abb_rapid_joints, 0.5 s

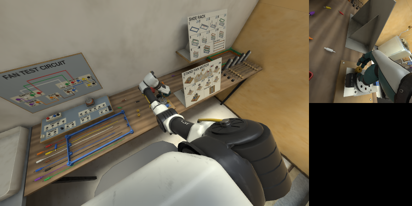R joints 33 3 55 -32 -101 107, 490 -367 892, -1 0 -100, -38 -93 0, 19, tips 6 31 122, 25 65 124, 6 64 124, -9 40 58, -22 39 53. Torso joints 459. Base. Head -29 55. Camera 54 -37 1553, 50 -28 -82, -49 -87 0
MoveAbsJ [33.1,3.4,54.8,-32.3,-100.7,107.4], vmax, fine, tool0;
g_MoveTo 19.1;
Set_thumb [6.3,30.8,121.8];
Set_index [25.0,65.3,124.4];
Set_middle [5.8,64.4,123.6];
Set_ring [-9.1,39.8,58.1];
Set_little [-21.6,39.4,52.8];
Set_torso [458.6];
Set_base [0.0,0.0,0.0];
Set_head [-29.1,54.9];

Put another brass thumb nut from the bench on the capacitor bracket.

MoveAbsJ [33.1,3.5,57.8,-32.5,-103.2,105.7], vmax, fine, tool0;
g_MoveTo 23.4;
Set_thumb [14.0,27.1,123.8];
Set_index [24.0,66.3,125.4];
Set_middle [5.8,65.4,124.6];
Set_ring [-9.8,39.5,63.5];
Set_little [-21.6,39.4,57.5];
